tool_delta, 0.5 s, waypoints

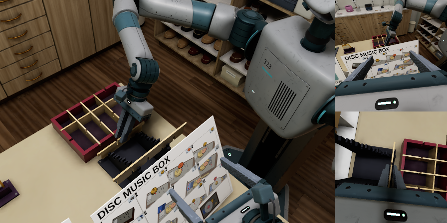R -101 826 571, -29 91 -29, -71 0 71, 15. L 113 585 299, -42 51 75, 84 -11 53, 128. Camera 906, 5 77 64, 100 -7 0

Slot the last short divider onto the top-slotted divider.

R493500516500500500500 L500500500500500500500
